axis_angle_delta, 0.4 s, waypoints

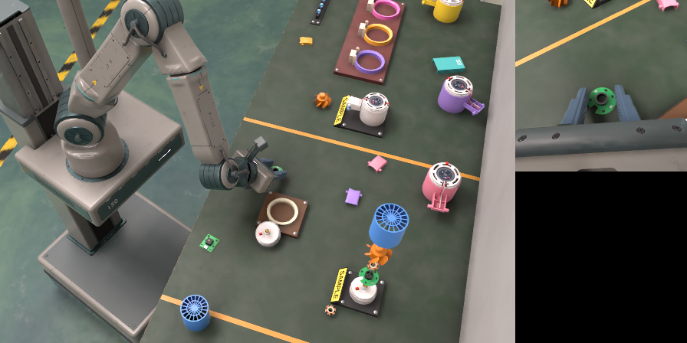R 484 219 18, 16 75 -64, 98 -20 0, 37. Base. Camera 925 -451 1140, -34 46 -82, 80 60 0

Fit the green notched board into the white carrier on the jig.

position: 0.1 0.0 1.4; rotation: -0.84 0.55 0.02 0.6
base: 0.0 0.0 -0.1
